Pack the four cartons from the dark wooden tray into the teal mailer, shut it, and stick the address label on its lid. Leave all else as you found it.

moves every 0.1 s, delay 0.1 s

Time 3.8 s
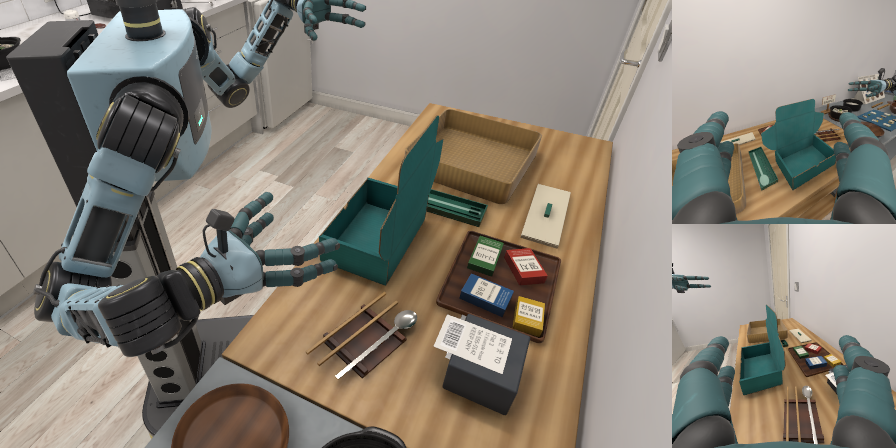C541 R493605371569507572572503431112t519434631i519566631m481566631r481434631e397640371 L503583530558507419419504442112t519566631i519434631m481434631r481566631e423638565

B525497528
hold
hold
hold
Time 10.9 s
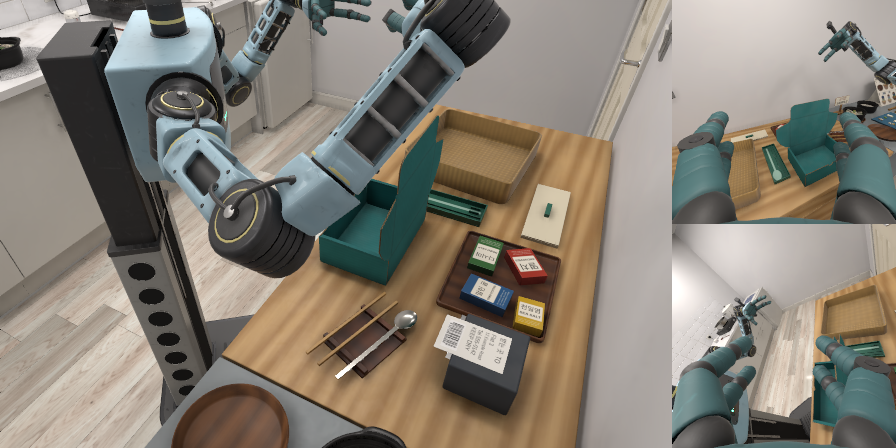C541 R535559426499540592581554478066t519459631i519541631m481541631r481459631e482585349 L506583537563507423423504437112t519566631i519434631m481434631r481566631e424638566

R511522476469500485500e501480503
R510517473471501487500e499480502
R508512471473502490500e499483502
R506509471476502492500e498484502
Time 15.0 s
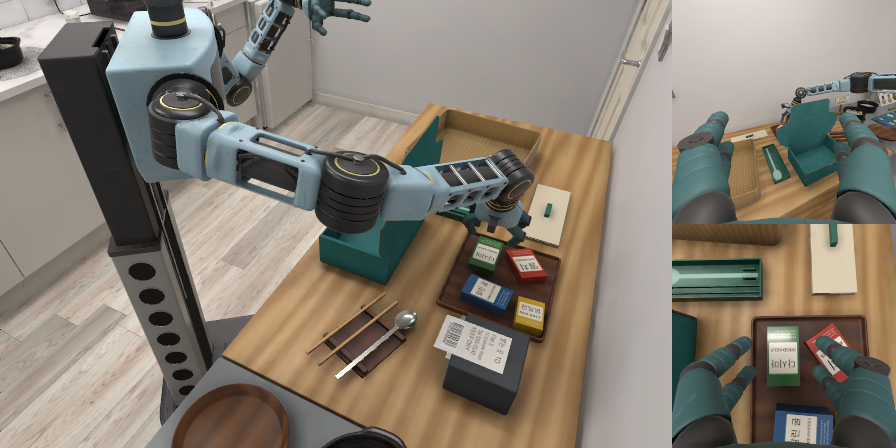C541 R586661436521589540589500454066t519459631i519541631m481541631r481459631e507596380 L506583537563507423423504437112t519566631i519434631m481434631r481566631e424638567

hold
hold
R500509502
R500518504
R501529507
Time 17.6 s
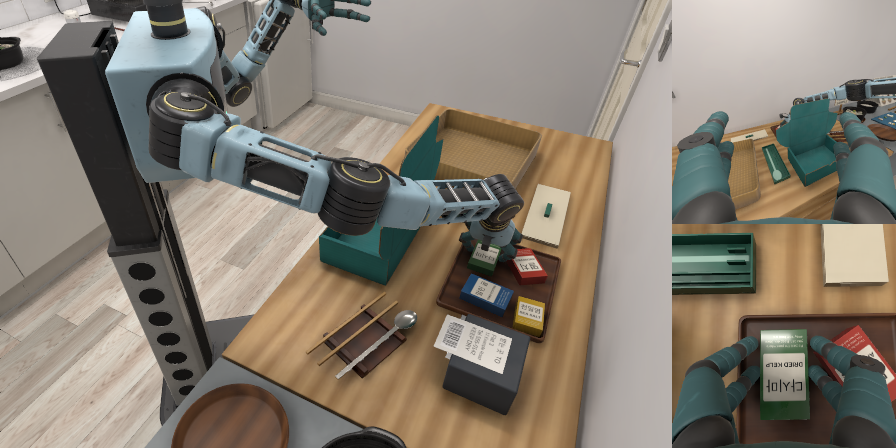C541 R587676440521589540589500454053t519466631i519535631m481535631r481465631e508604388 L506583537563507423423504437112t519566631i519434631m481434631r481566631e424638567

Rt500509499i500486498m500485498r500515498
R498493499
R498482499t500497501i500505501m500498500r500501500
R496466500500502501500r500501500
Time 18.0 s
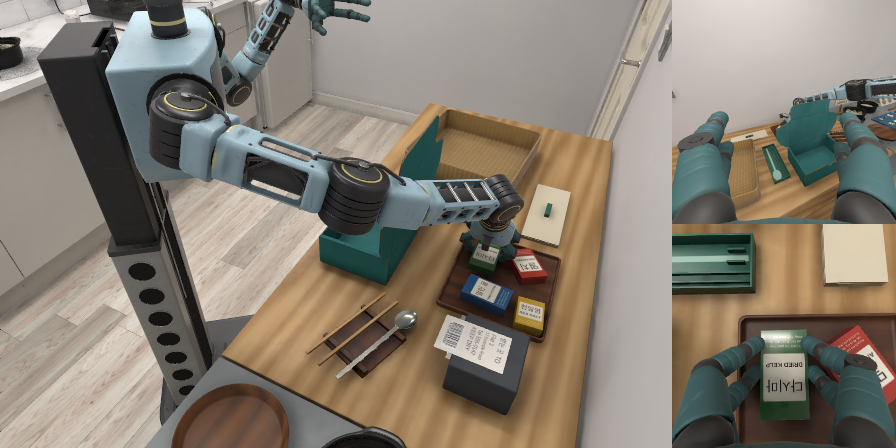C541 R587676440521589540589500454034t519474630i519523629m481533631r481467631e508604388 L506583537563507423423504437112t519566631i519434631m481434631r481566631e424638567

R492451501500506501500
R487441502500510502500m500497500r500503500
R482436503501513503500t500499500
R480434504501515504500m500496500r500504500
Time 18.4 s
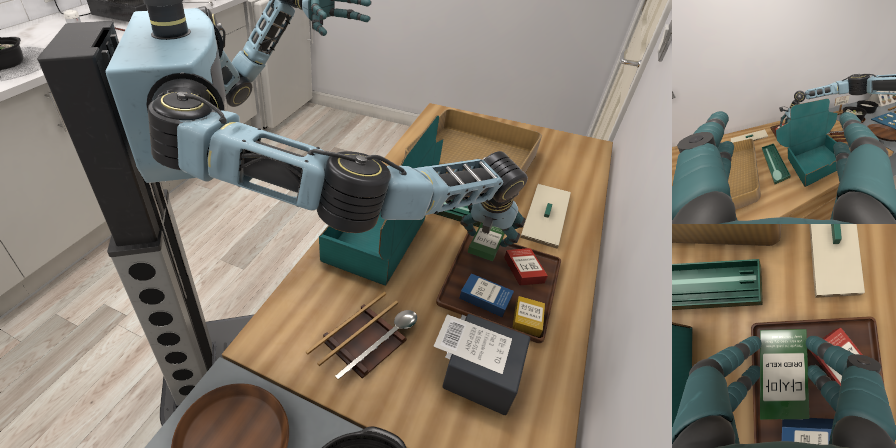C541 R585662440522589539586501449046t519469631i519531631m481534631r481466631e507596382 L506583537563507423422504437112t519566631i519434631m481434631r481566631e424638567

R479433504501517504500e493465483
R479432504500517504500m500495500r500505500
R479432504500517504500
R479432504500517505500r500506499
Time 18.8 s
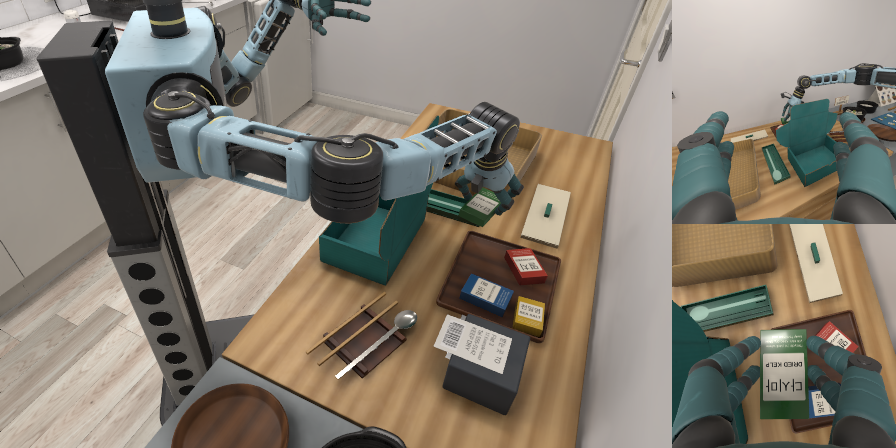C541 R579640441526590535575504434047t519468631i519531631m481534631r481466631e504585374 L506583537563507423422504437112t519566631i519434631m481434631r481566631e424638566

R479432504500517505500m500495499
R479433504500517505500m500494499r500506499
R478433505500517504500r500506499
R474435507500518503500m500493499e495469506
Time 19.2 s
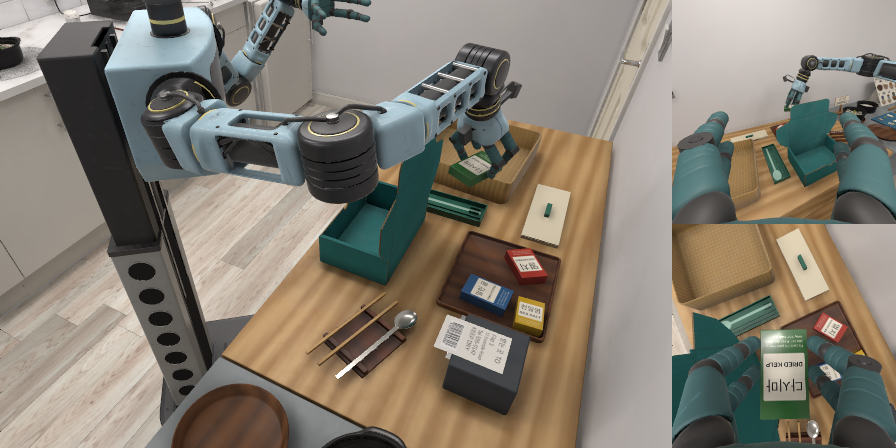C541 R572618442528591530560507421047t519468631i519531631m481534631r481467631e502575372 L506583537563507423422504437112t519566631i519434631m481434631r481566631e424638566

R468438510499519502500r500507499e494467508
R460446514497520501500
R450458519495521499500m500493499
R443474524493521496500m500492499
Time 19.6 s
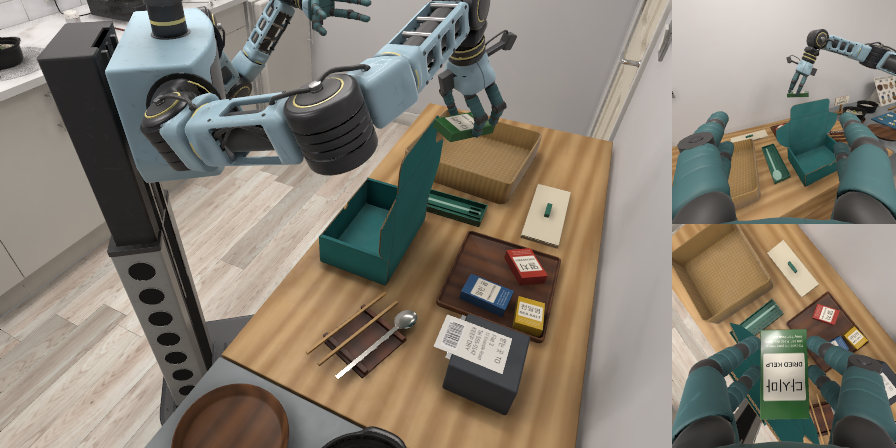C541 R563597445532592523542508409047t519468631i519531631m481534631r481467631e500565373 L506583537563507423422504437112t519566631i519434631m481434631r481566631e424638567

R438489527492521494500r500508499
R438505528491520493500
R440518527491520494500m500491499
R449532524493520495500m500491498e505484534
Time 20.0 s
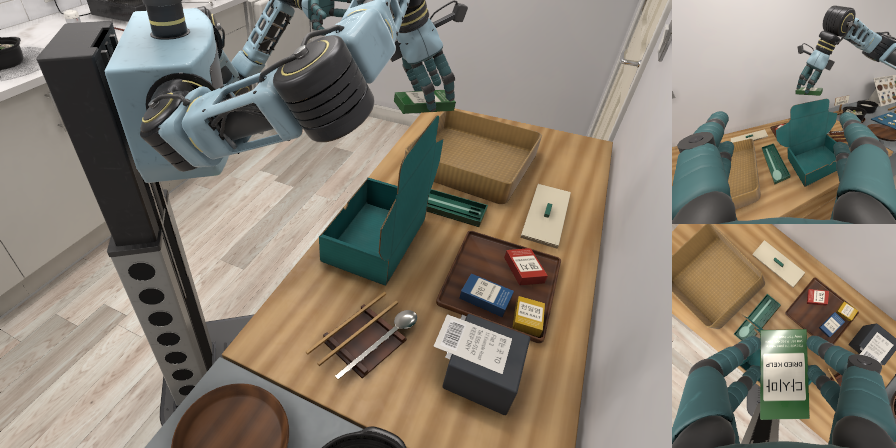C541 R544591453541591506519498402047t519468631i519531631m481534631r481467631e499556378 L506583537563507423422504437112t519566631i519434631m481434631r481566631e424638567

R460544520495521496500r500509499
R474555514498520497500m500491498
R486561508501519498500r500509498
R496564504503517499500m500491499
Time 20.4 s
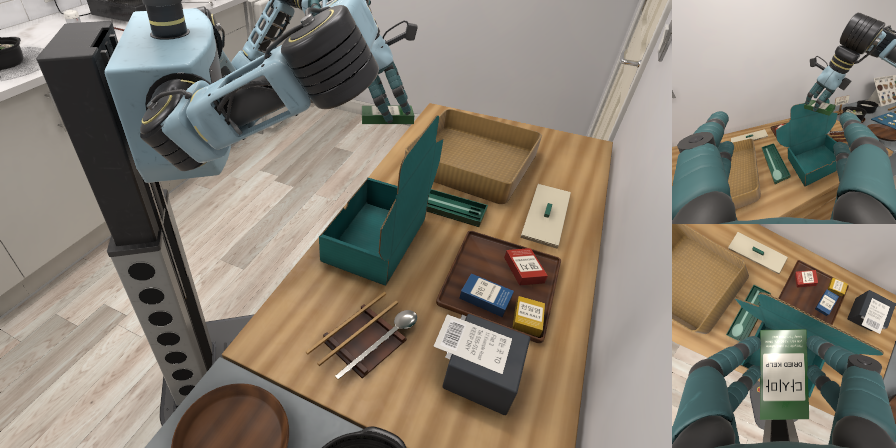C541 R530604460546588489495491401047t519468631i519531631m481533631r481467631e501553389 L506583537563507423423504437112t519566631i519434631m481434631r481566631e425638567

R502564501504516500500m500490499r500510498
R505564500504515500500
R506564499504515500500e513526516
R505563499504515500500r500510499
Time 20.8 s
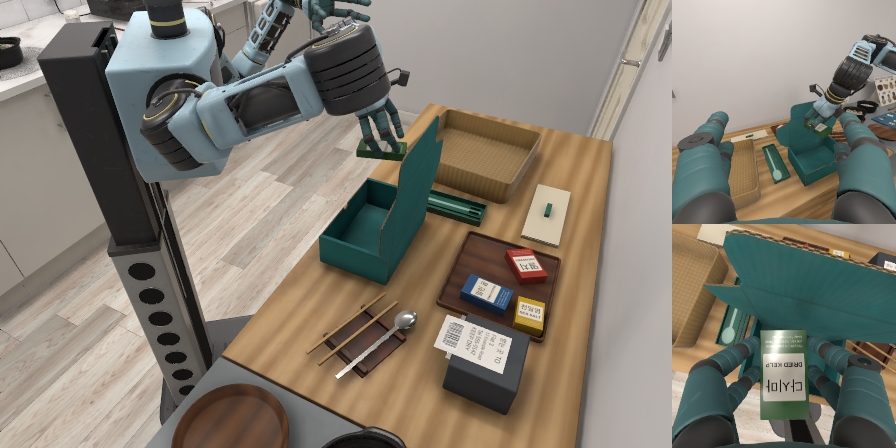C541 R530626461544588483475494403047t519468631i519531631m481533631r481467631e506560396 L506583537563507423423504437112t519566631i519434631m481434631r481566631e425638567

R505561499504514500500r500511499
R504554500504512499500m500489498
R504542500503510499500
R502528499r500511498
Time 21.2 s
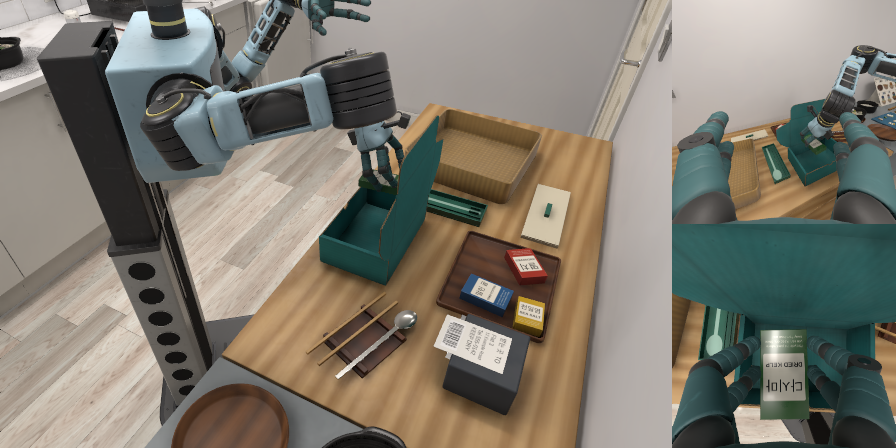C541 R531647461541589480459498409047t519468631i519531631m481533631r481467631e510569401 L506583537563507423423504437112t519566631i519434631m481434631r481566631e425638567

R500514499502503500500
R500505499501501500500m500489498r500512498
Rm500488498
hold
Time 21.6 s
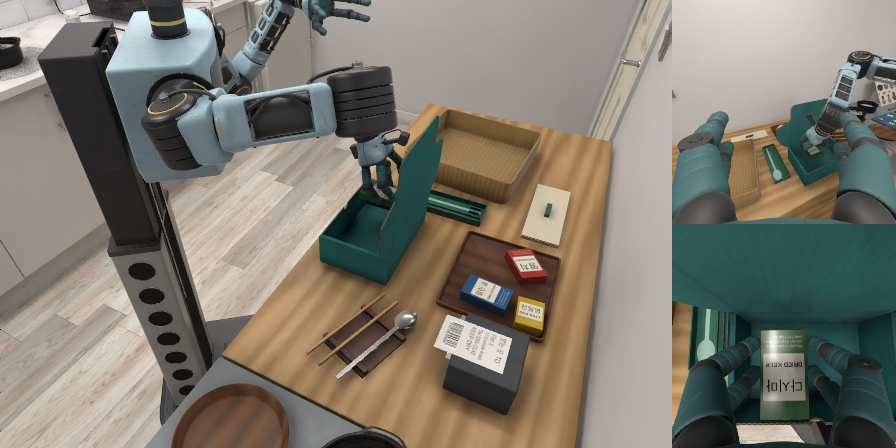C541 R532654462540589479454500411047t519468631i519531631m481533631r481467631e511574403 L506583537563507423423504437112t519566631i519434631m481434631r481566631e425638567

R499499499
R499500499
R499508498r500513498
R500518498
R500531498m500487498
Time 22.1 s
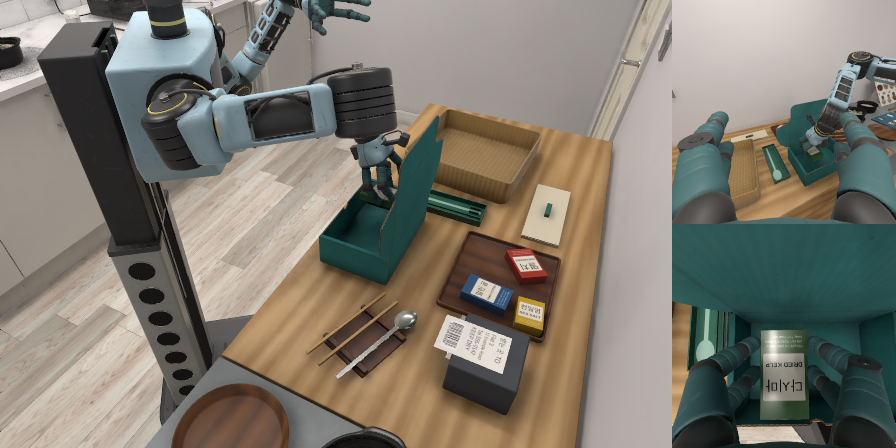C541 R532655462540589479454500411047t519468631i519531631m481533631r481467631e511574403 L506583537563507423423504437112t519566631i519434631m481434631r481566631e425638567

R501539498
R501542497
R500540497r500514497
R500532498
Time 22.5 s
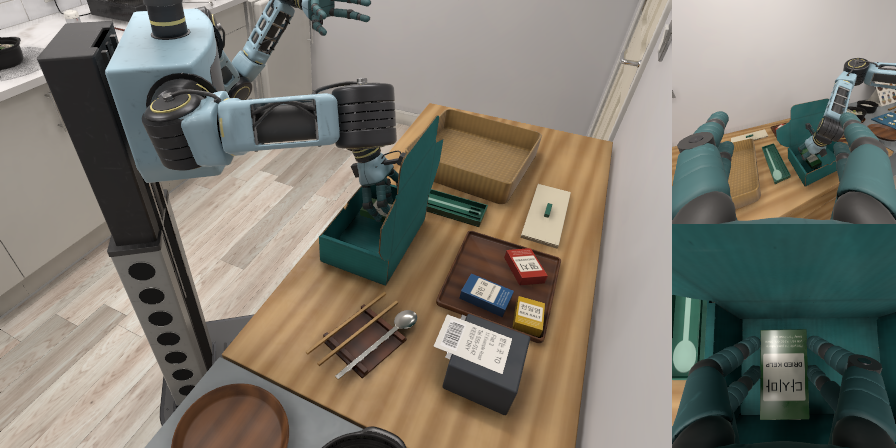C541 R533668461540589479454499411047t519468631i519531631m481533631r481467631e512580406 L506583537563507423423504437112t519566631i519434631m481434631r481566631e425638567

R499524498m500486498
R499513499
R499506499
hold
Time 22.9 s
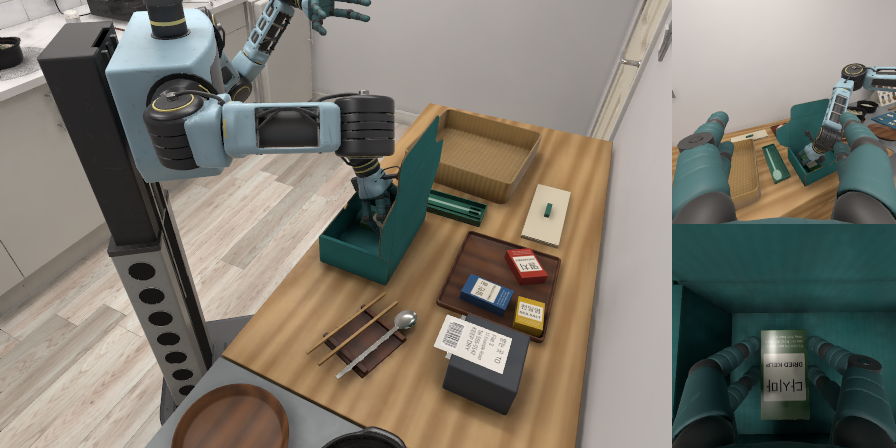C541 R533676461540589479454500411047t519468631i519531631m481533631r481467631e512586407 L506583537563507423423504437112t519566631i519434631m481434631r481566631e425638567

hold
Rm500485498
hold
Rr500514498
hold
R500500498m500484497
Rr500515497
hold
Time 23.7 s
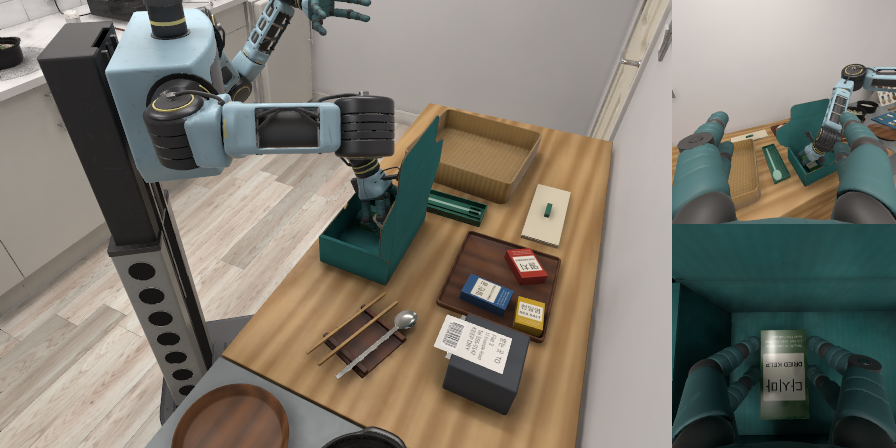C541 R533676461540589479454500411047t519468631i519531631m481533632r481467631e512586408 L506583537563507423423504437112t519566631i519434631m481434631r481566631e425638567

hold
R499499499t500494500i500506500m500490498r500510498
R498498499t500490500i500510500m500496499r500504499
Rm500497499r500503499
Rm500499499r500502499
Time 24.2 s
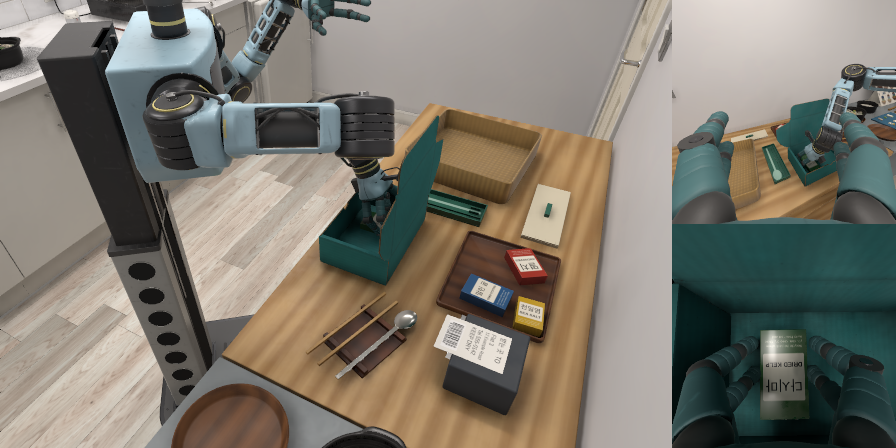C541 R533676461540589479454500411056t519463631i519535631m481533631r481467631e512586407 L506583537563507423423504437112t519566631i519434631m481434631r481566631e425638567

Rm500500499r500501500
Rm500501499r500499500
Rm500502500r500498500
Rm500503500r500497500
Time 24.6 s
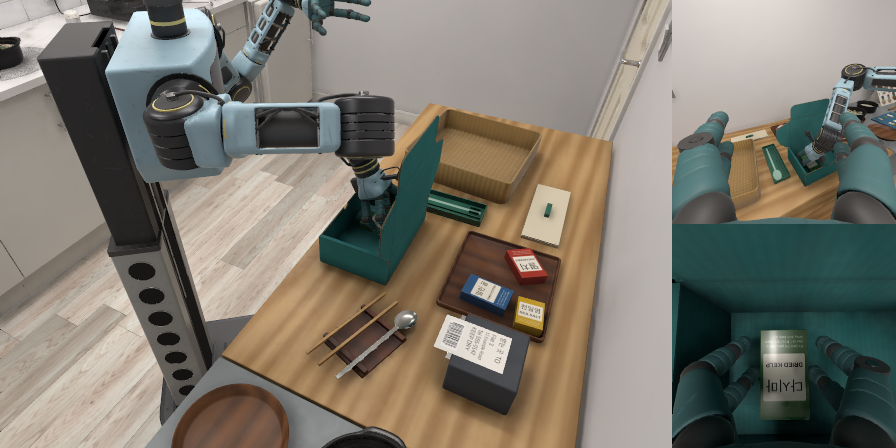C541 R533676461540589479454500411066t519458631i519541631m481535631r481465631e512586407 L506583537563507423423504437112t519566631i519434631m481434631r481566631e425638567

R499493500t500497500i500504500m500507500r500492500e500494500
R497481500m500508500r500492500e499486499
R495465501i500503500r500493500 Le501500500
R494449501m500504500
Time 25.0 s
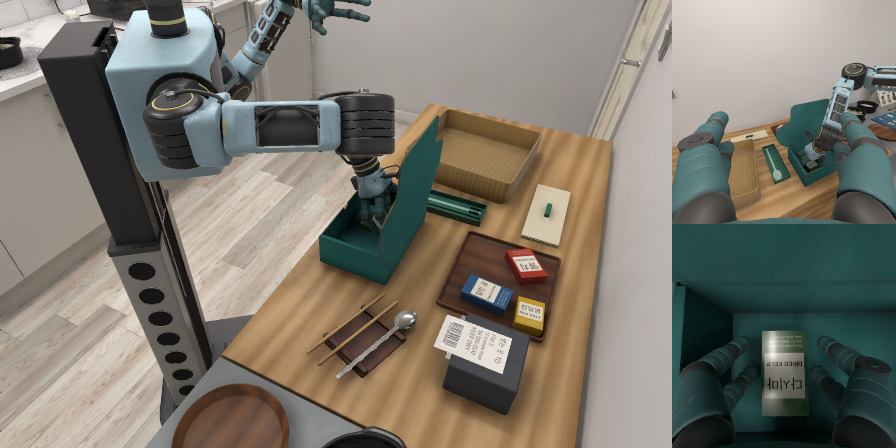C541 R533674461540589479454500411071t519456631i519543631m481540631r481460631e512584407 L506583537563507423423504437112t519566631i519434631m481434631r481566631e424638567

R495437501
R497431500
R500429498500500500500
R503428498
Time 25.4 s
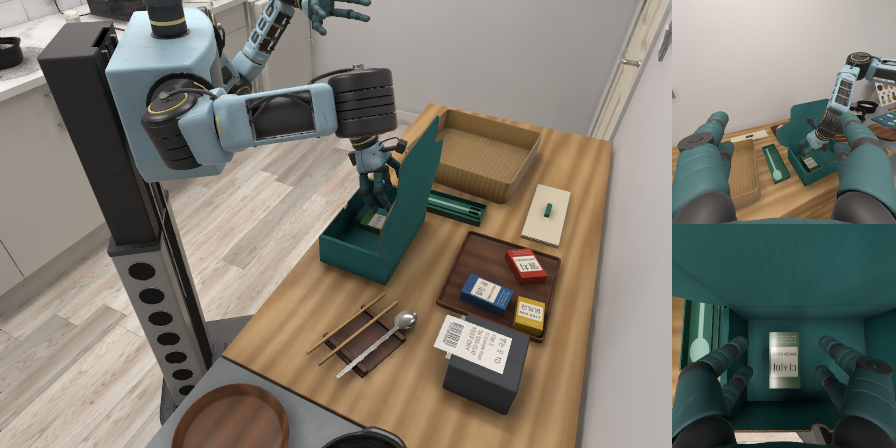C541 R531656462540589480454500411072t519456631i519544631m481544631r481456631e511573404 L506583537563507423422504437112t519566631i519434631m481434631r481566631e425638567

R503428497
R504428497500500499500
R503428496
R504427495
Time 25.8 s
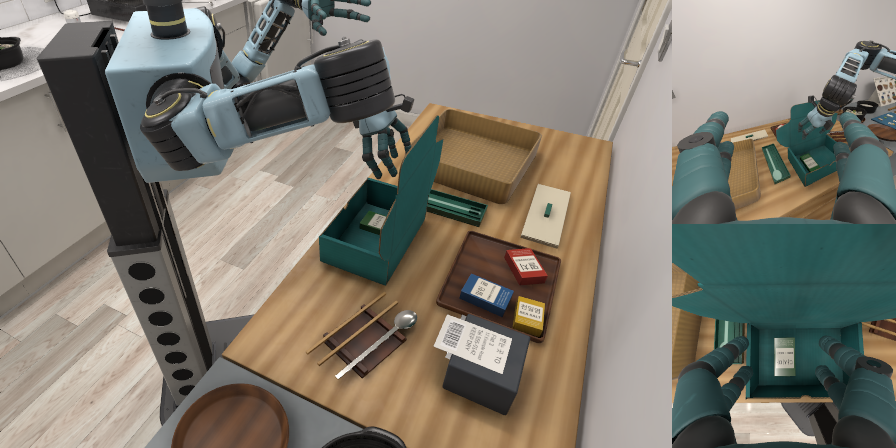C541 R532632461540589480455501411073t519456631i519544631m481544631r481456631e508563398 L506583537563507423422504437112t519566631i519434631m481434631r481566631e425638567

R508429491501499500500
R515433484501499502500
R525444474501499503500
R536458463501500505500
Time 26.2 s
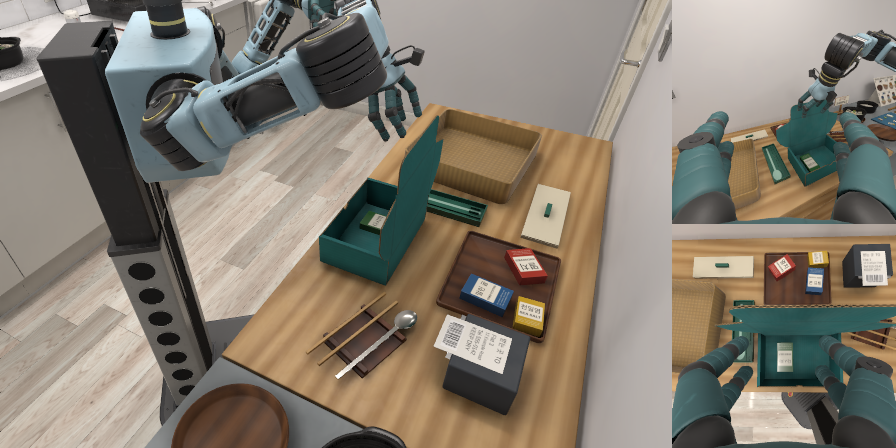C541 R535608459541589481455502411073t519456631i519544631m481544631r481456631e503555393 L506583537563507423422504437112t519566631i519434631m481434631r481566631e425638567

R543476455501501505500
R546493451500501505500
R543510452500501503500e498512478
R537524456500501502500
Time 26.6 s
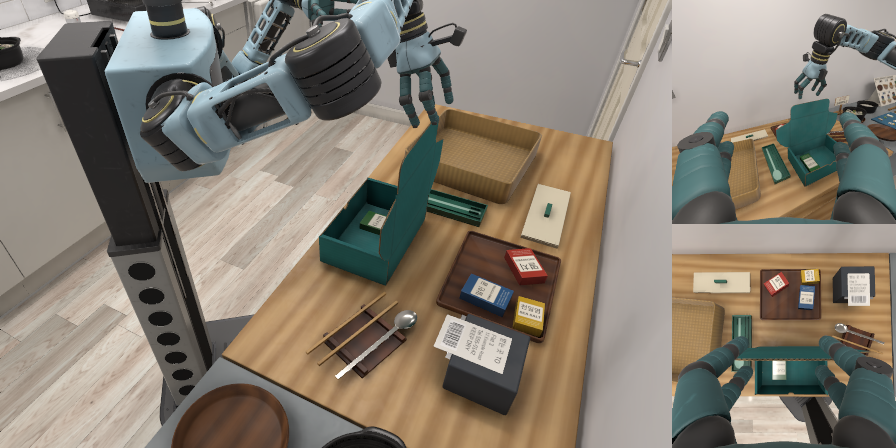C541 R548598446535592482455500411073t519456631i519544631m481544631r481456631e501556385 L506583537563507423423504437112t519566631i519434631m481434631r481566631e425638567

R530536462500502500500
R523544467499502499500
R519548472499502498500
R516549474499502497500
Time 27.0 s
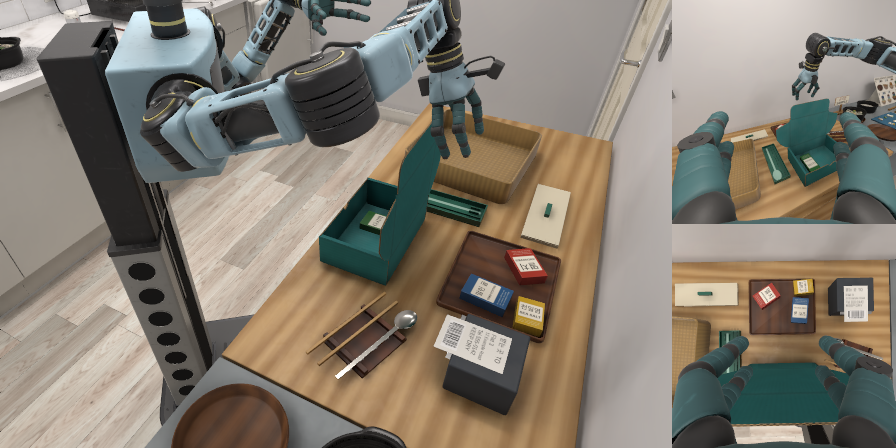C541 R560608433533593482453499412073t519456631i519544631m481544631r481456631e501561378 L506583537563507423423504437112t519566631i519434631m481434631r481566631e425638567

R516550475499503497500
R515549475
R515550475499502498500
R515549475499502497500
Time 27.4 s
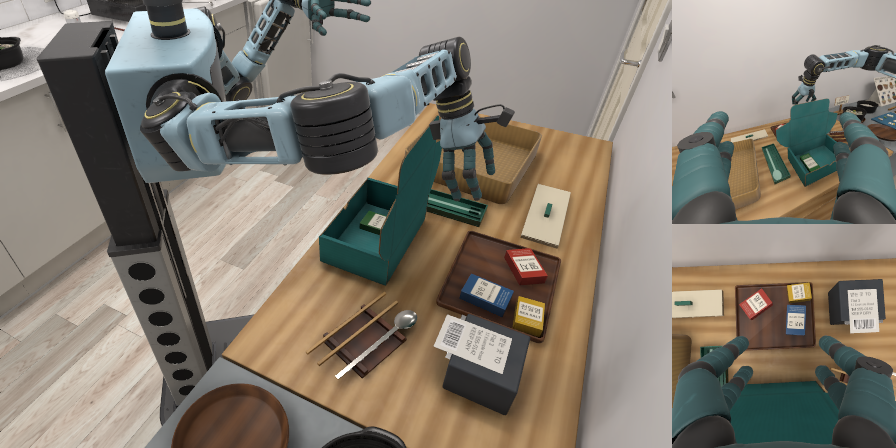C541 R566625424534592479451499413073t519456631i519544631m481544631r481456631e502569374 L506583537563507423423504437112t519566631i519434631m481434631r481566631e425638567

R516549475499502497500e502518496
R516549474499503497500e502518497
R516549475e503517500
R515549475500502498500
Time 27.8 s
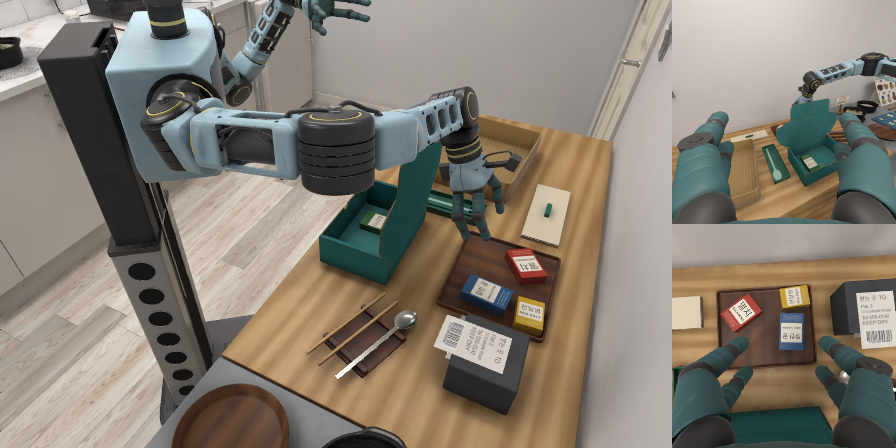C541 R571641416536591477449499414073t519456631i519544631m481544631r481456631e502575372 L506583537563507423423504437112t519566631i519434631m481434631r481566631e425638567

R514544478500502498500
R511535482500502497500
R507524487
hold
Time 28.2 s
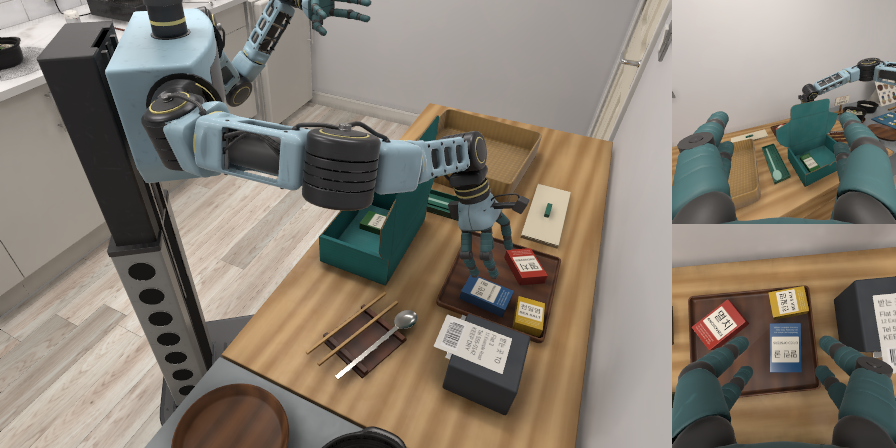C541 R577657408537590476446500416073t519456631i519544631m481544631r481456631e503581372 L506583537563507423423504437112t519566631i519434631m481434631r481566631e425638567

hold
hold
hold
hold
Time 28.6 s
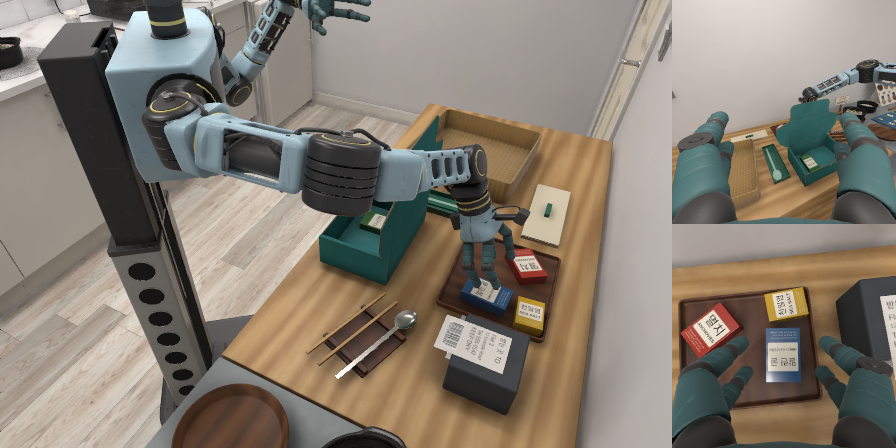C541 R578660407538589476446500416073t519456631i519544631m481544631r481456631e503583372 L506583537563507423423504437112t519566631i519434631m481434631r481566631e425638567

hold
hold
R499499501
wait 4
R502509498
R505519497
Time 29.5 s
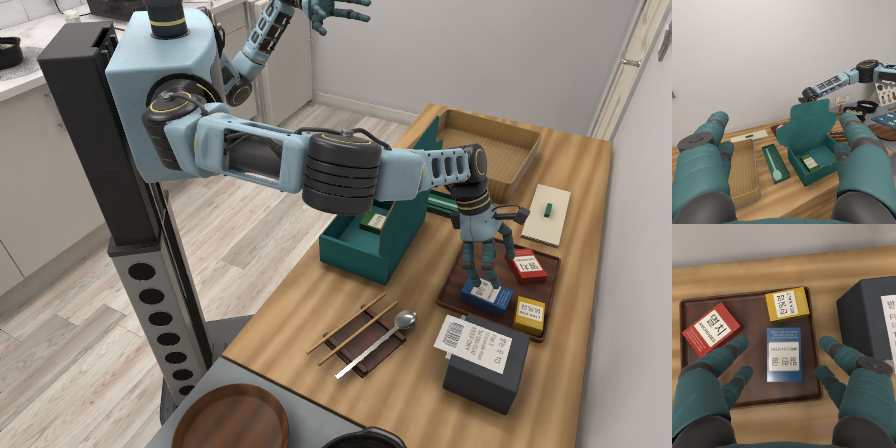C541 R578660407538589476446500416073t519456631i519544631m481544631r481456631e503583372 L506583537563507423423504437112t519566631i519434631m481434631r481566631e425638567

R507530496
R508534496
R506532497
R504525497
